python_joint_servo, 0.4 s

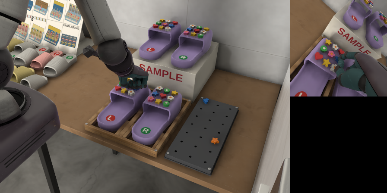R joints 8 39 -19 129 -51 -30 34, 431 -112 92, -5 0 -100, 100 0 -5, 0, tips 33 78 94, 28 109 121, 6 40 64, -10 38 58, -22 38 54. Torso joints 747. Base. Camera -233 -516 656, 71 37 -59, 46 -89 0
arm.servo_j([0.135, 0.678, -0.337, 2.251, -0.882, -0.524, 0.590])
arm.gripper.move(0.000)
arm.move_thumb(0.033, 0.078, 0.094)
arm.move_index(0.028, 0.109, 0.121)
arm.move_middle(0.006, 0.040, 0.064)
arm.move_ring(-0.010, 0.038, 0.058)
arm.move_little(-0.022, 0.038, 0.054)
torso.move(0.747)
base.move(0.000, 0.000, 0.000)

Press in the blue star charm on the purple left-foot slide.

arm.servo_j([0.131, 0.747, -0.356, 2.259, -0.819, -0.592, 0.526])
arm.move_thumb(0.032, 0.078, 0.094)
arm.move_index(0.029, 0.110, 0.121)
arm.move_middle(0.006, 0.039, 0.064)
arm.move_little(-0.022, 0.038, 0.055)
